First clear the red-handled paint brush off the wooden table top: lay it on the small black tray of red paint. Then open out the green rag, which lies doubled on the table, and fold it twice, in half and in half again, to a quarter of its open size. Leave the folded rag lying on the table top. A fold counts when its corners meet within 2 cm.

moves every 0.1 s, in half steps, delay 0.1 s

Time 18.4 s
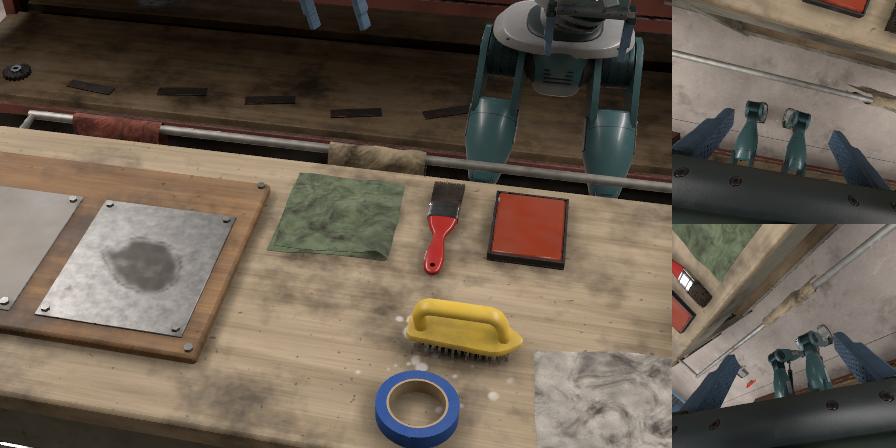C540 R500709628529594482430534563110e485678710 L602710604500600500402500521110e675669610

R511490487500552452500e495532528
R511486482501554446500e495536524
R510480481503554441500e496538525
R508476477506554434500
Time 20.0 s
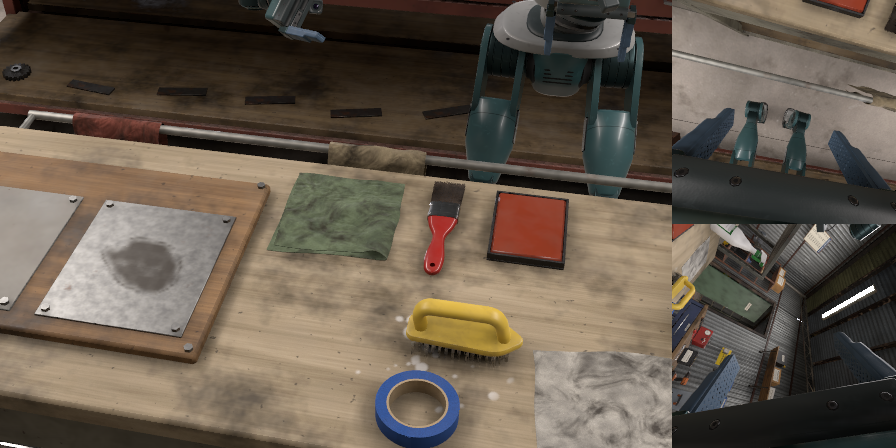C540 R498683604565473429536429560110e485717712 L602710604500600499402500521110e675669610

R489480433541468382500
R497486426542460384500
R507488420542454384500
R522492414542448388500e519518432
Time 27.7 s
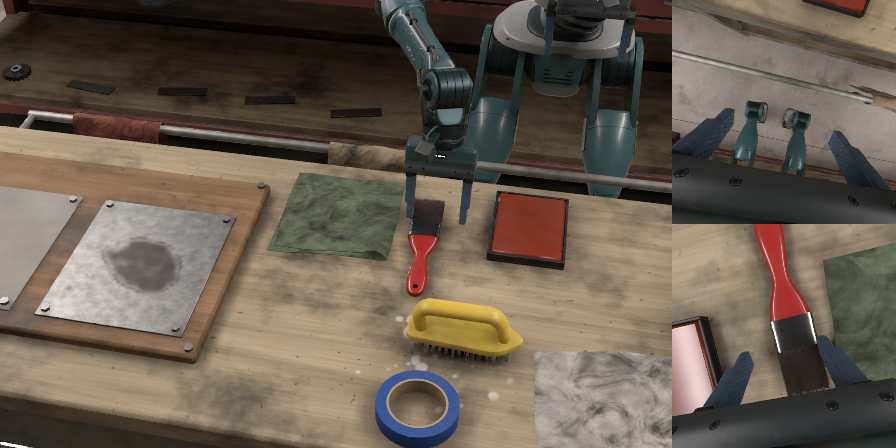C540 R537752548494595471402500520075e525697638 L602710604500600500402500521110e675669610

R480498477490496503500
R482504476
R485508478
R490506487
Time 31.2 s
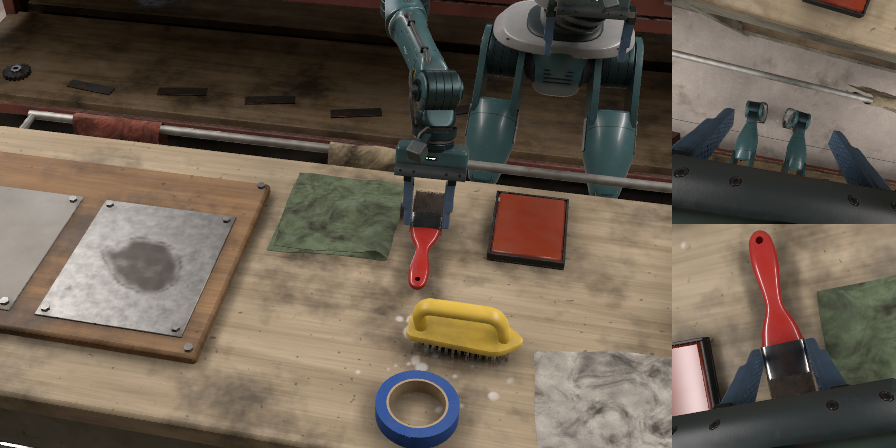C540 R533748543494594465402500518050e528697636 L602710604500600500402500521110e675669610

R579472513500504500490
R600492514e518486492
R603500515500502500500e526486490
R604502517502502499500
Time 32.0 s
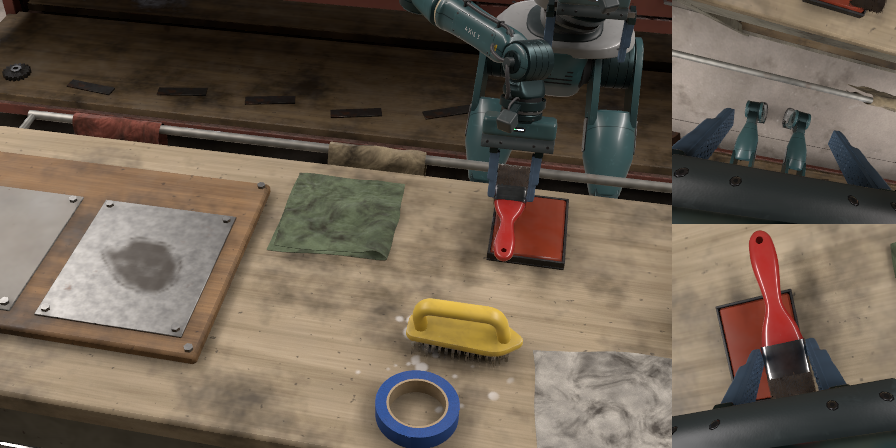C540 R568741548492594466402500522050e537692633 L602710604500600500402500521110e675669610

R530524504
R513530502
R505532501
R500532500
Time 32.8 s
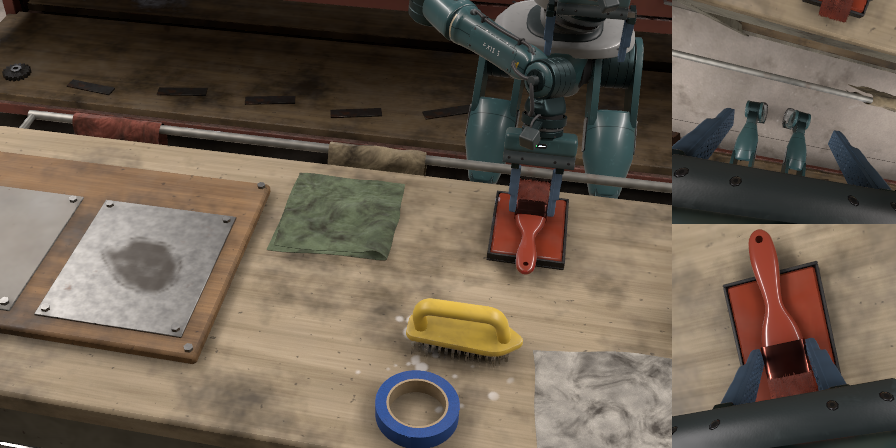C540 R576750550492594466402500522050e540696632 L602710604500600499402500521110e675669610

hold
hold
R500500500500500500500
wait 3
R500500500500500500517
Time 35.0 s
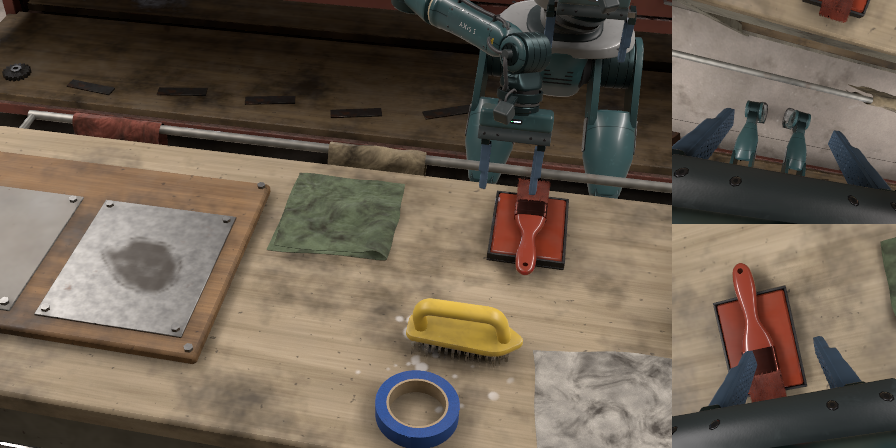C540 R562739551492594466402500522067e531692635 L602710604500600500402500521110e675669610

R391508514
R391508514500502500500
R391506511498502501500
R391506511
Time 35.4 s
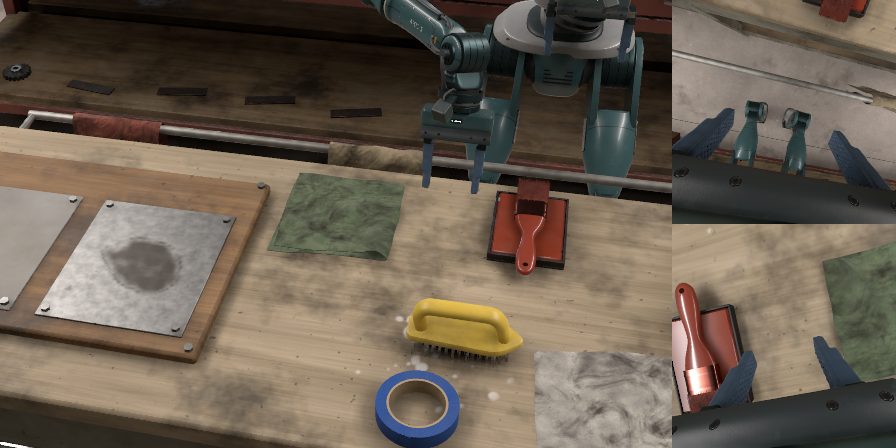C540 R540741554491593465403499522067e517693643 L602710604500600500402500521110e675669610

R391508514e457504534
R391508514e464502530
R391504514499500503500e469500530
R392506513
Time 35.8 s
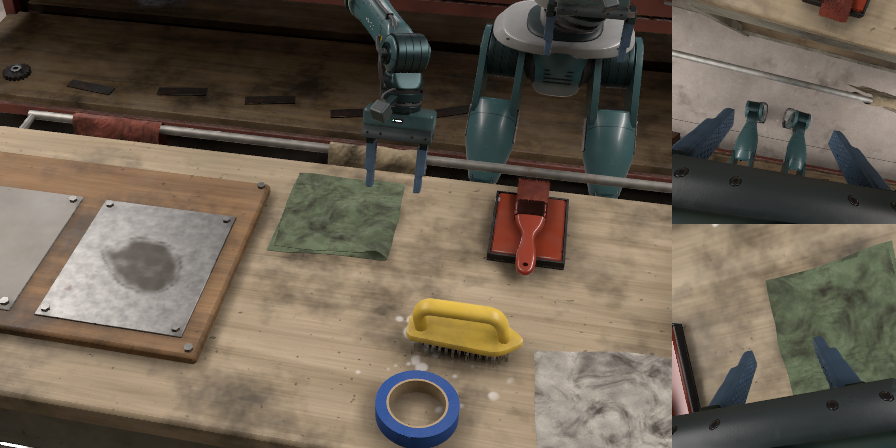C540 R517742557491593464403499523067e508694650 L602710604500600500402500521110e675669610

R392506513498502501500
R403508512498502501500
R414510510
R439518507
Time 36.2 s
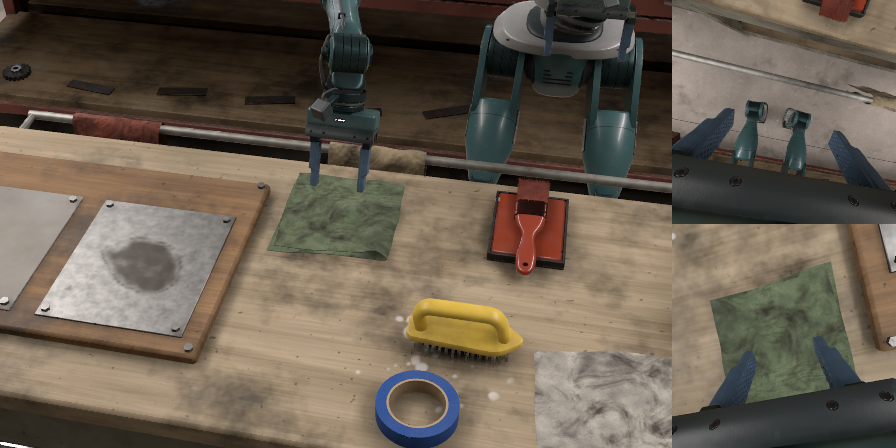C540 R495743560490593463403499523067e503696654 L602710604500600500402500521110e675670611

R462534506
R483542503
R494538501
R500524500
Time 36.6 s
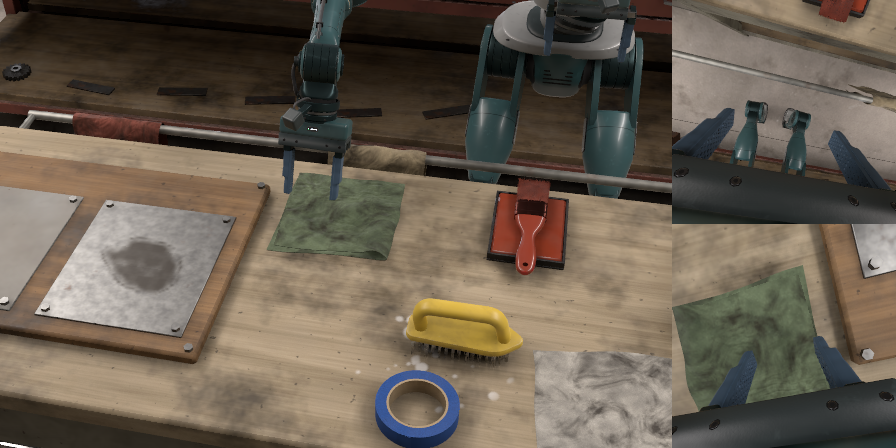C540 R486749561490592463403499523067e502699655 L602710604500600500402500521110e675670611

hold
hold
hold
R502502499
R503506498498500501500
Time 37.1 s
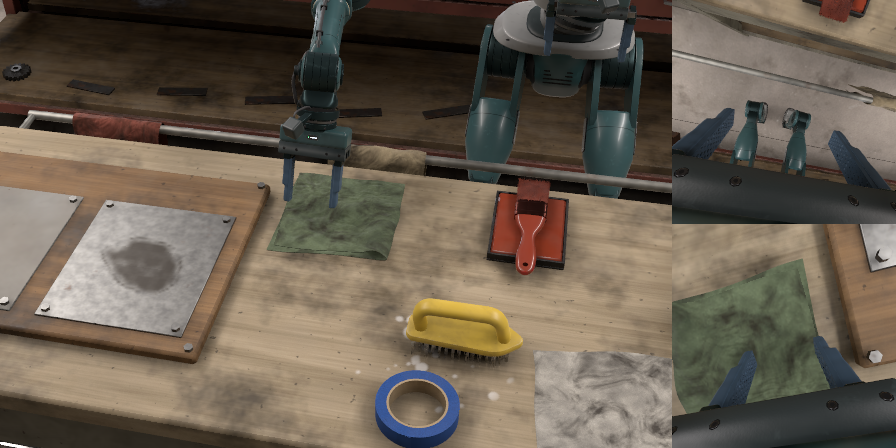C540 R486752561490592463403498523067e502701655 L602710604500600500402500521110e675670611

R505508497
R505510497497500499500
R505510497
R503510498
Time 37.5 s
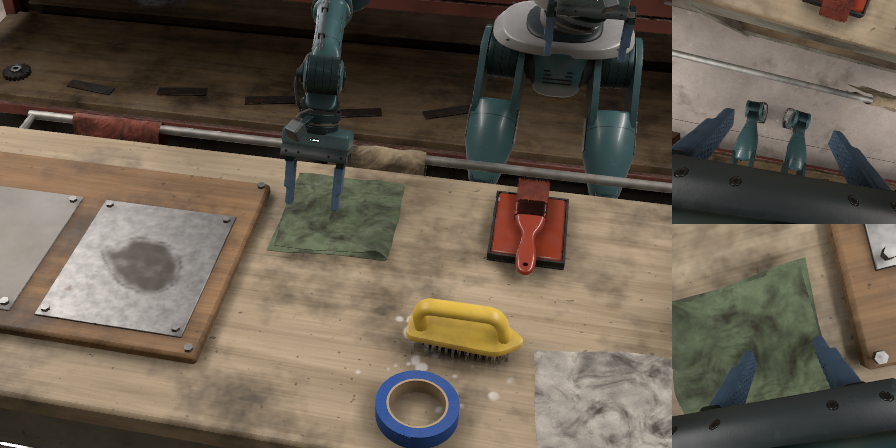C540 R487754560489592462403498523067e502702655 L602710604500600500402500521110e675670611

R502510499
R502512499
R500512500
R500516500
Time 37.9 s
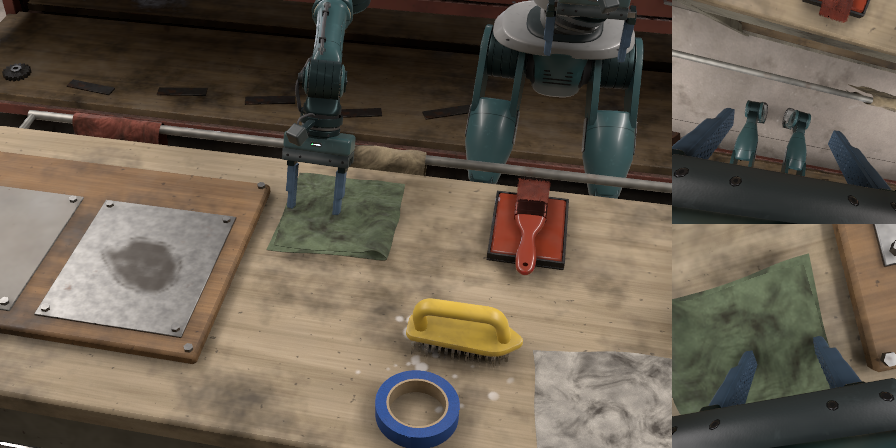C540 R487756560490592462403499523067e502703655 L602710604500600500402500521110e675670611

R500500500
hold
hold
hold
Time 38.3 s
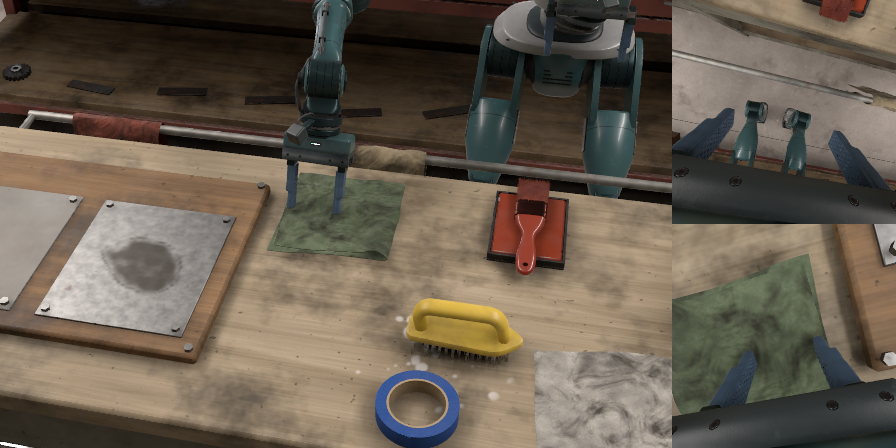C540 R487756560490592462403499523067e502703655 L602710604500600500402500521110e675670610

hold
hold
hold
R500502500
R500504500
R500506500
hold
R500508500
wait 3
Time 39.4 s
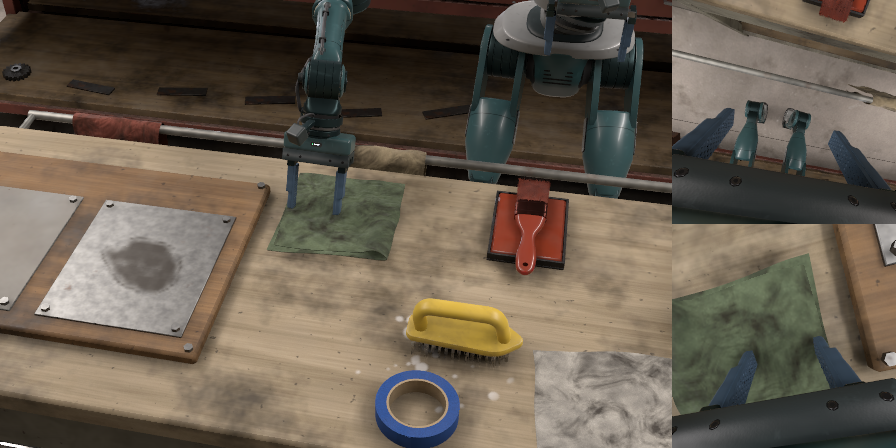C540 R487756560490592461403499523067e502703655 L602710604500600499402500521110e675670611

hold
R500508500502498499500
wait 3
R495508503
R486510503
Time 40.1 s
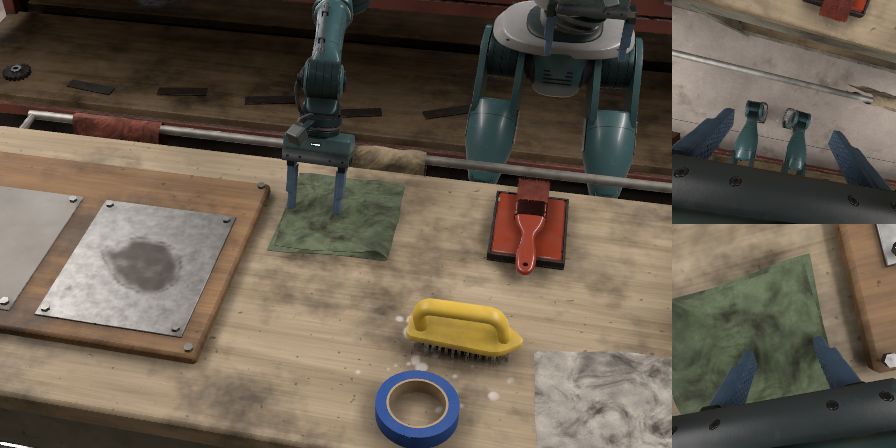C540 R487756560490592461403499523067e502703655 L602710604500600500402500521110e675670611

R478510506
R474510508
R473510509
R474510508
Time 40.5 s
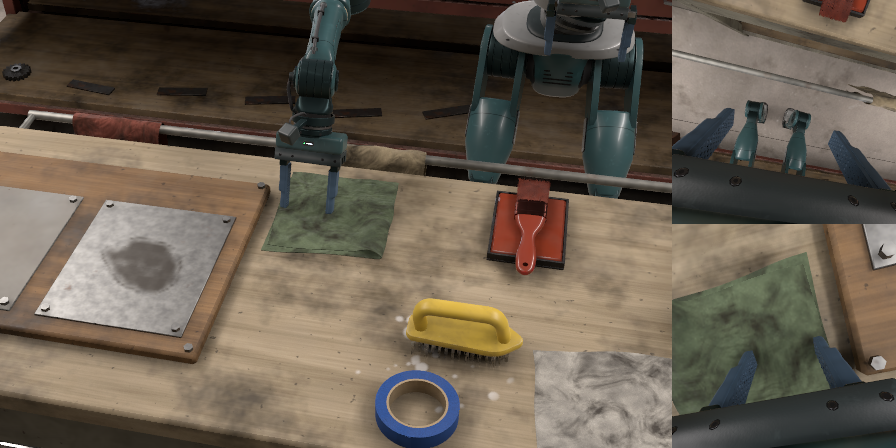C540 R484756561491592461403500522067e502703656 L602710604500600499402500521110e675670611

R480510505
hold
hold
R497510502
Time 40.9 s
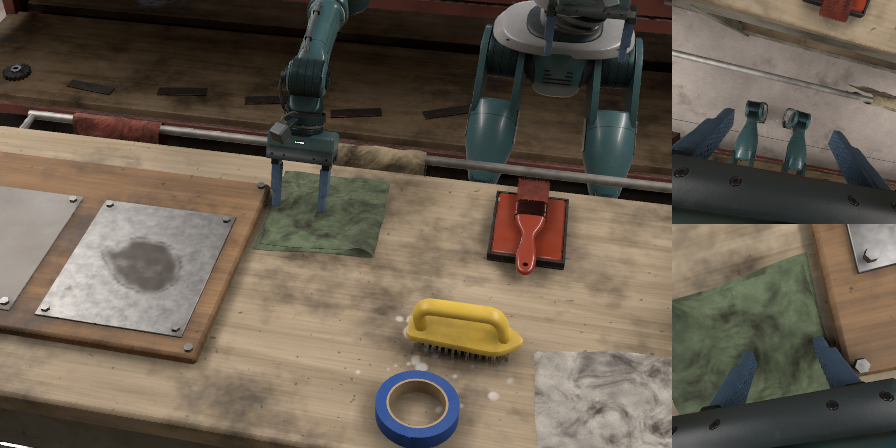C540 R481756561491592461403500522067e502703656 L602710604500600499402500521110e675670611

hold
R498510501500502500490
R498510501500502500490
R498510501503500501490
R498510501503500501490
R500510500502500499490
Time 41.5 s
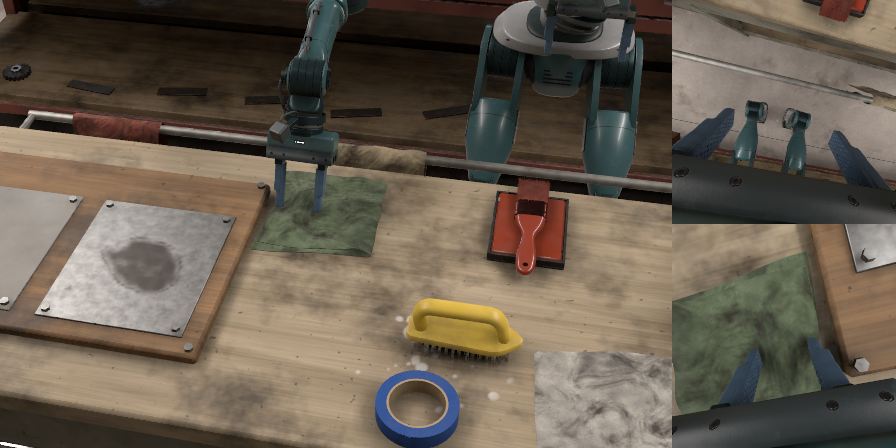C540 R481756561490592461403499523054e502703656 L602710604500600499402500521110e675670611

R501510502502500499490
R501510502502500499490
R500510500502500499490
R498510501500500500490
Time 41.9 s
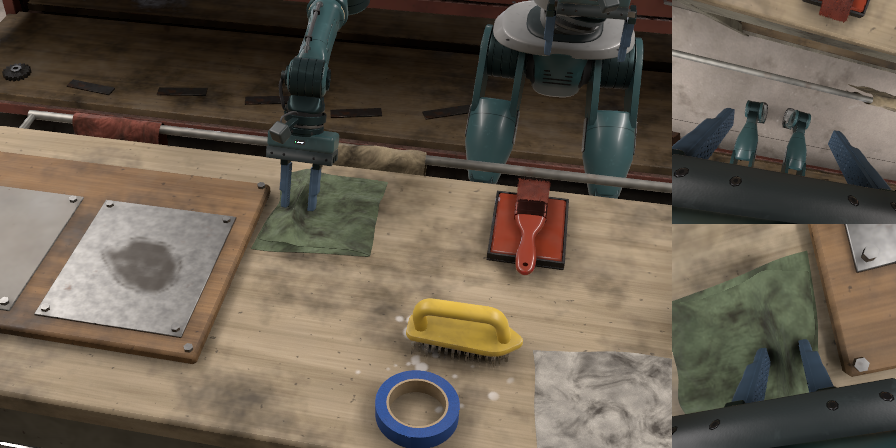C540 R481756562490592461403499523035e502703656 L602710604500600499402500521110e675670611

R500510500500500500490
R500510500502500499490
R502510499502500499490
R502510499502500499492
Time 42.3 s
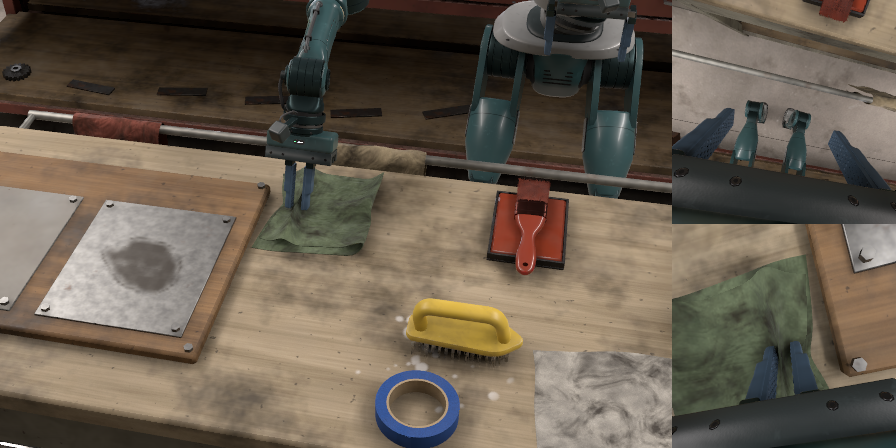C540 R480756562490592461403499523016e501703656 L602710604500600499402500521110e675670611

R502510499502500499495
R503504501
R508492498
R512482498
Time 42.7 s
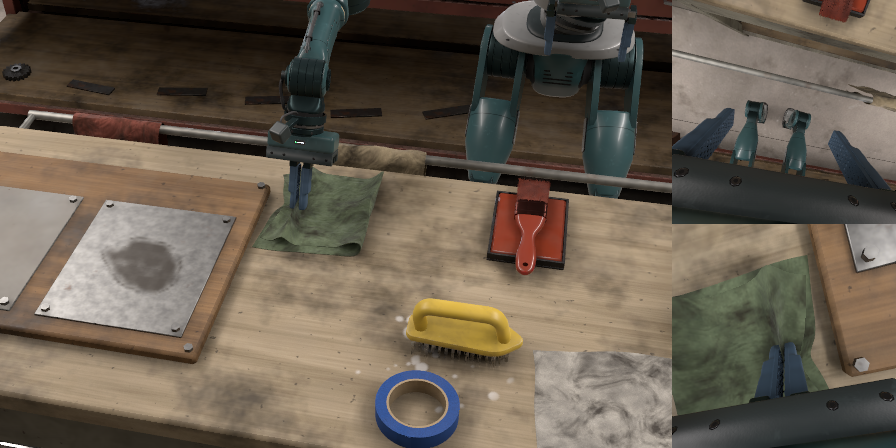C540 R481756562490592462403499523004e502703656 L602710604500600500402500521110e675670611

R516474496
R511478499
hold
hold
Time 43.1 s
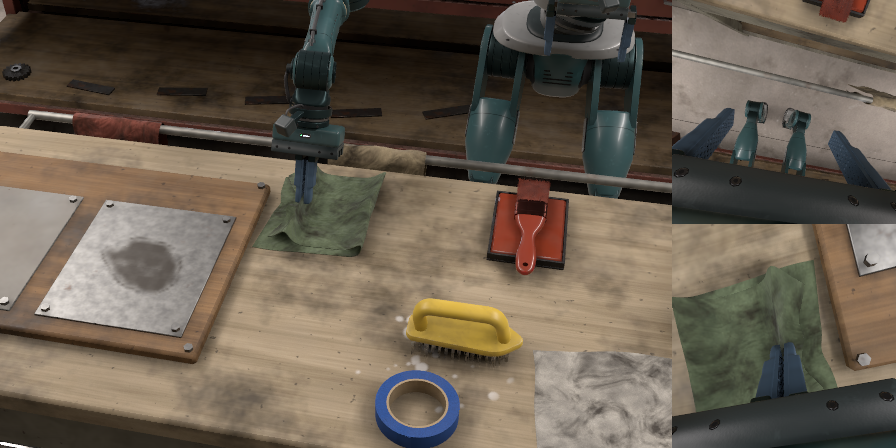C540 R483752561490592462403499523003e502701656 L602710604500600500402500521110e675670611

hold
hold
R514482497499500503500
R531464494501500506500
R550444490502498508500
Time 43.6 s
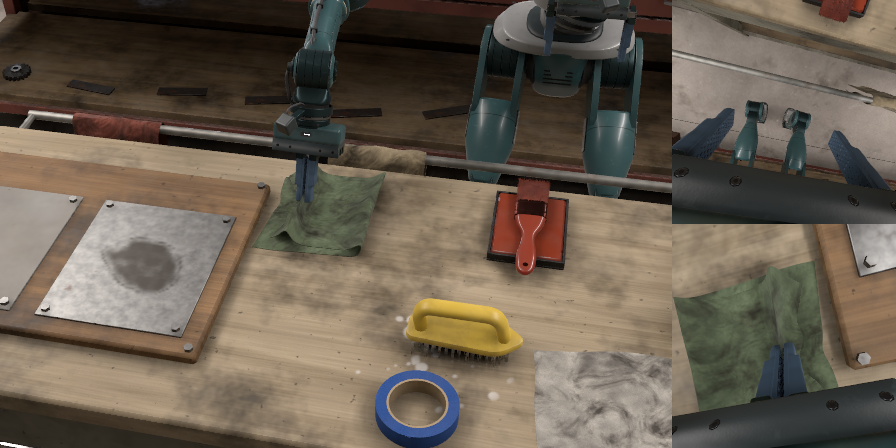C540 R484750561490592462403499523003e502701656 L602710604500600500402500521110e675670611

R559438487503498510500
R565436486503500514500
R570442485505502518500e530462476
R574452485507500524500e539458468
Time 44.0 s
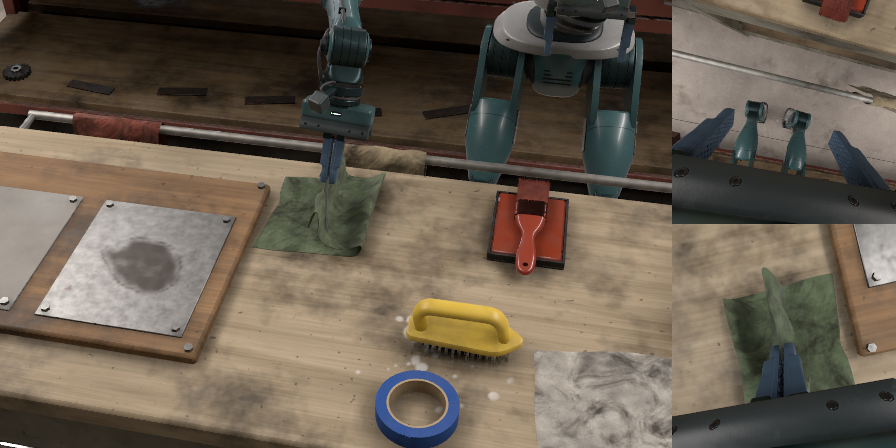C540 R496738558483592464403491523003e504695653 L602710604500600500402500521110e675670611

R578462483507500528500
R581476481506500531500
R584488482506500531500
R582508483508500530500
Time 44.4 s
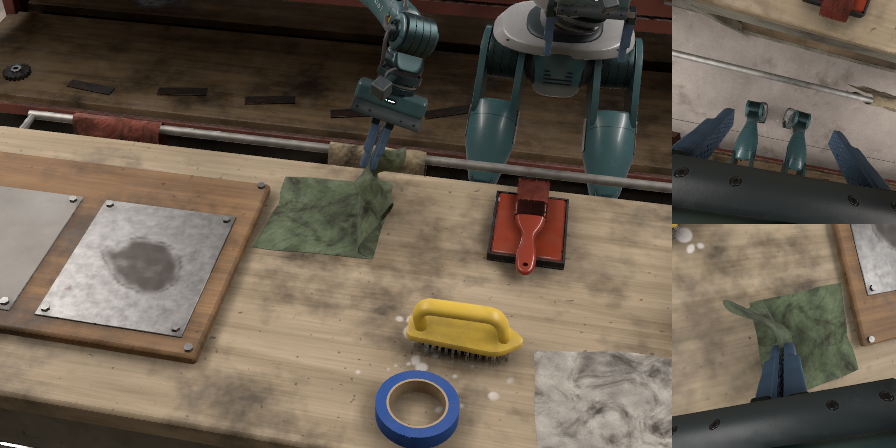C540 R512730555465588468407471522003e514688645 L602710604500600500402500521110e675670611

R580522482507500528500
R571534483507500524500
R559540487505500520500
R547542489503500514500
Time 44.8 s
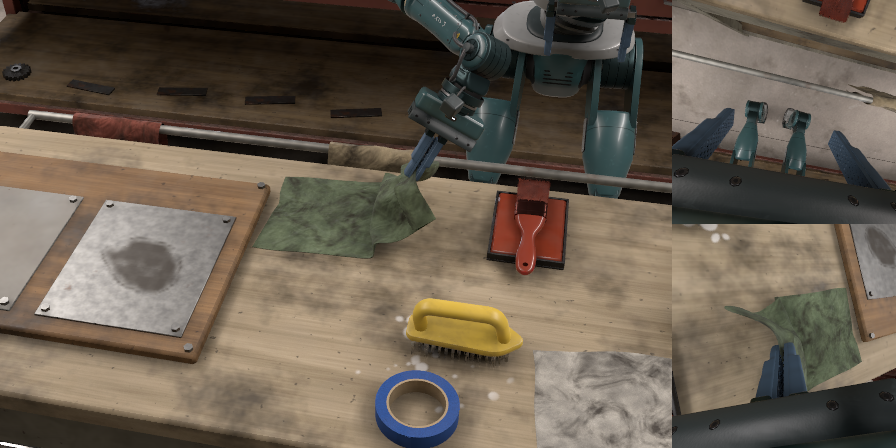C540 R528733551448581472415452520003e529689637 L602710604500600500402500521110e675670611

R541544491502500508500
R534542492500500504500
R531544494e531518489
R527540494500500504500
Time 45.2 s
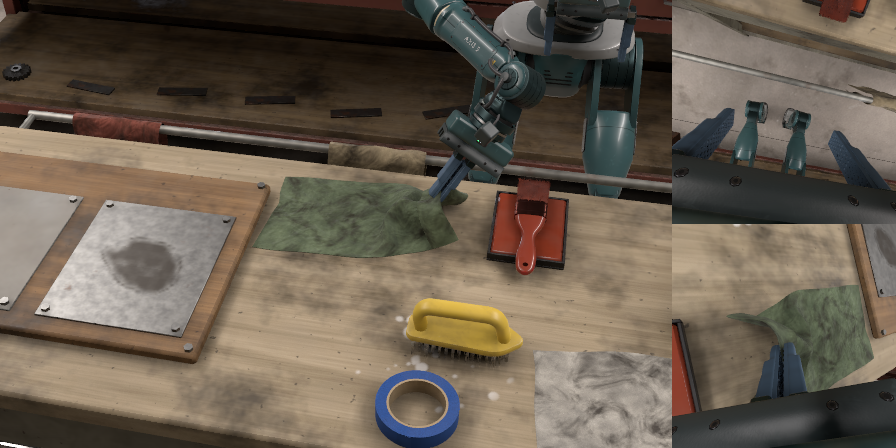C540 R537742549442577474419445519003e539694632 L602710604500600500402500521110e675670611

R522534494
R514520497
R504506500
hold
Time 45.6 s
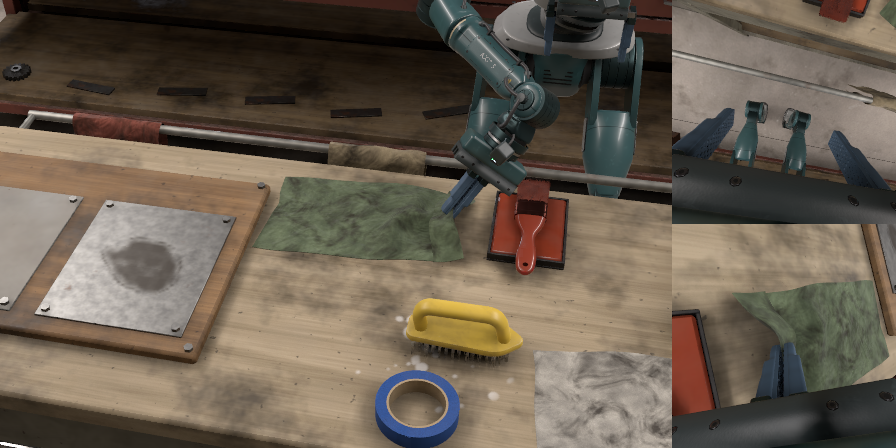C540 R542749548440576474420444519003e545698631 L602710604500600500402500521110e675670610

R500500500
hold
R500500500500500500509
hold
hold
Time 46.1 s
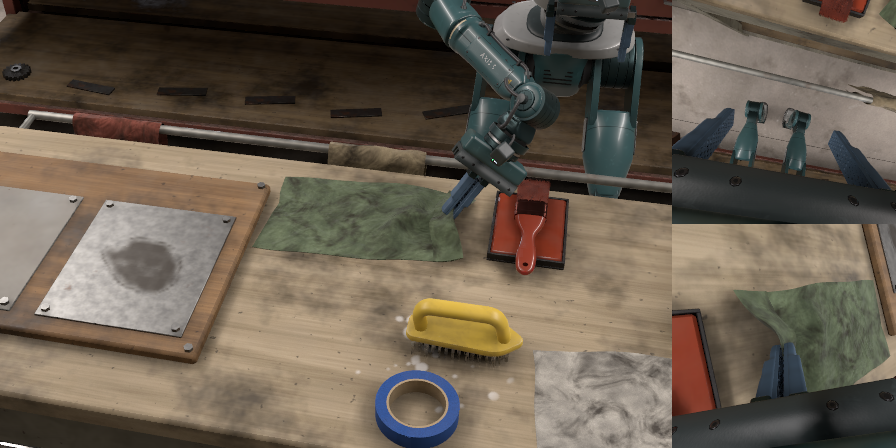C540 R542749548440576474420444519006e545698631 L602710604500600500402500521110e675670610

hold
R501498502
R509486504
R518474508
R514472508500500493500
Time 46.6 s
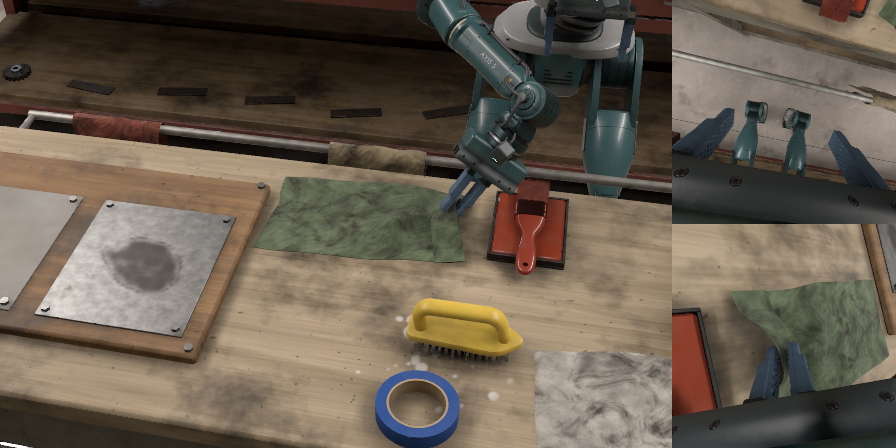C540 R542748549440576474420444519012e544697631 L602710604500600500402500521110e675670610

R501476506503502485500
R486482503501504474500
R479488500502506467500
R473496502502506464500
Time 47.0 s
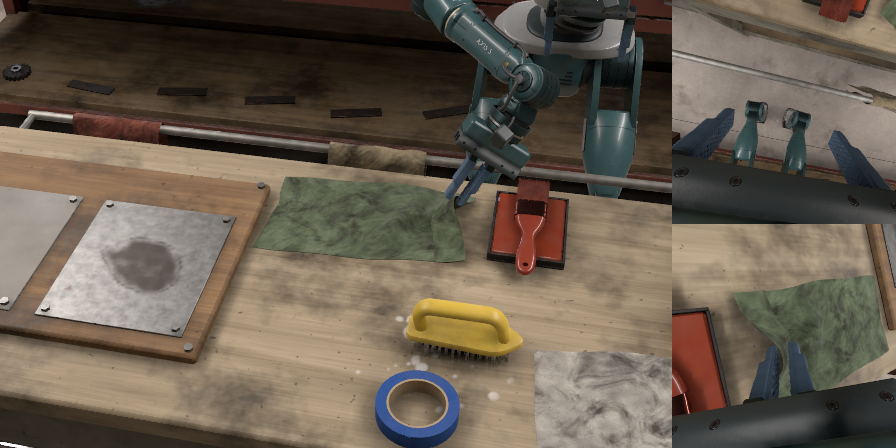C540 R543743550448582475415452520012e541694632 L602710604500600500402500521110e675670610

R475504501502506464500
R479516503501504465500
R481526504500502463500
R485532506499500466500
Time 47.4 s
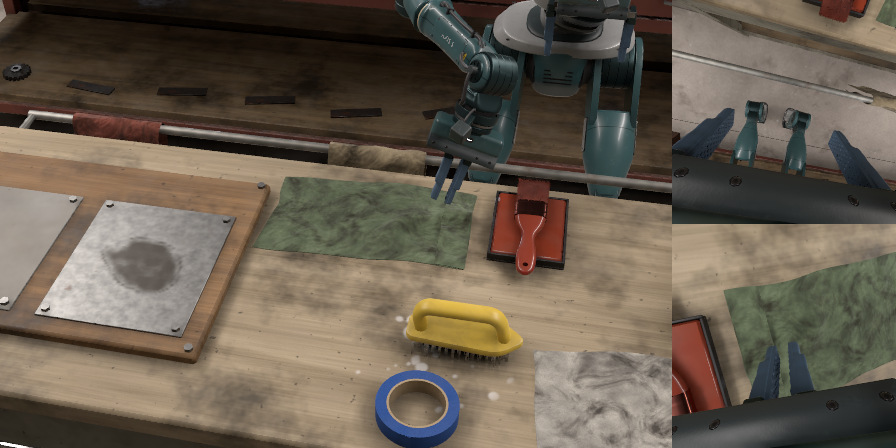C540 R538743550470593478406475523012e533695634 L602710604500600500402500521110e675670610

R487534505498502469500
R493528504498500476500
R495518503500500484500
R498508501499500491500
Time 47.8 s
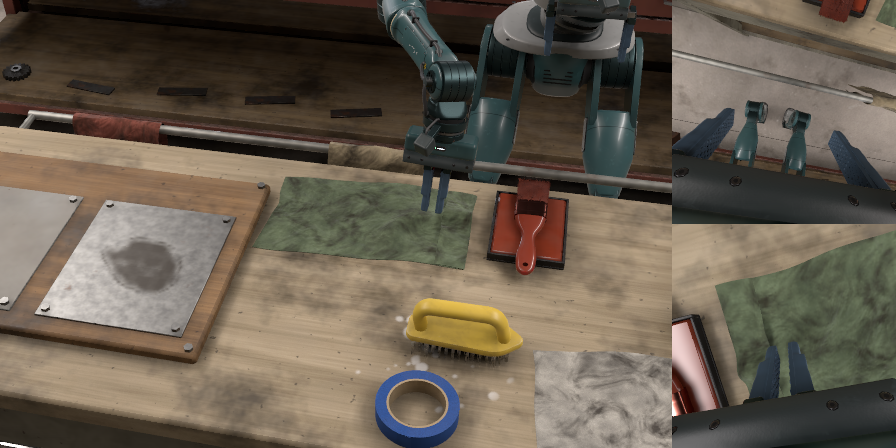C540 R535750551491597477403497524012e526700637 L602710604500600500402500521110e675670610

hold
hold
hold
R498502501
R497506502501498502500
